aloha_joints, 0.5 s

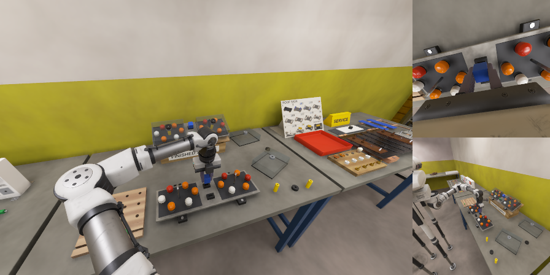R joints -37 98 86 112 -99 -91 -75, 671 -154 87, 0 1 -100, -1 -100 -1, 27. Torso joints 618. Base. Camera 255 -26 581, 81 -25 -53, -29 -96 0
[-0.641, 1.718, 1.507, 1.954, -1.725, -1.581, -1.312, 0.25, 0.618, 0.000, 0.000, 0.000]

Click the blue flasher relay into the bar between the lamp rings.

[-0.645, 1.686, 1.537, 1.959, -1.687, -1.557, -1.309, 0.17, 0.618, 0.000, 0.000, 0.000]
